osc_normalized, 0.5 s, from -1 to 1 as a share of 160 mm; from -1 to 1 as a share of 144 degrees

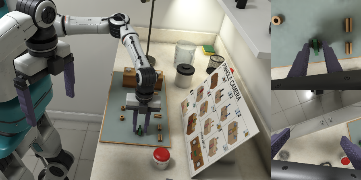R 312 -195 332, 0 0 -100, 29 96 0, 128. L 519 79 37, 0 0 -100, 98 19 0, 32. Base. Camera 612 -649 789, -14 79 -60, 97 23 8

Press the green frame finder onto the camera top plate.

[0.000, 0.000, 0.000, 0.000, 0.000, 0.000, -1.00, 0.000, -0.003, -0.006, 0.000, 0.000, 0.000, 0.99, 0.000, 0.000, 0.000]
